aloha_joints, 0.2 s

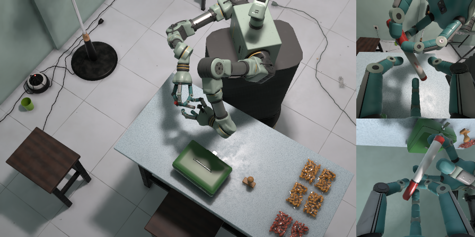R joints 77 -9 -56 94 -145 77 129, 458 302 974, 23 86 -45, -63 49 60, 18, tips 0 -23 147, 12 7 146, -12 7 145. L joints 131 7 121 123 31 136 90, 417 307 921, 52 -75 -40, -49 -65 58, 60, tips 0 38 147, 33 -19 147, -32 -19 147. Torso joints 168. Camera 627 1182 2678, -7 -43 -90, -98 20 -2
[2.284, 0.126, 2.113, 2.154, 0.533, 2.366, 1.575, 0.42, 0.000, 0.038, 0.147, 0.033, -0.019, 0.147, -0.032, -0.019, 0.147, 1.336, -0.160, -0.983, 1.648, -2.530, 1.350, 2.247, 0.12, 0.000, -0.023, 0.147, 0.012, 0.007, 0.146, -0.012, 0.007, 0.145, 0.168]

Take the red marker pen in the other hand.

[2.314, 0.162, 2.086, 2.139, 0.489, 2.358, 1.581, 0.42, 0.000, 0.038, 0.146, 0.033, -0.019, 0.147, -0.032, -0.019, 0.147, 1.337, -0.160, -0.984, 1.648, -2.530, 1.351, 2.247, 0.02, 0.000, -0.018, 0.145, 0.010, 0.003, 0.144, -0.011, 0.003, 0.144, 0.168]
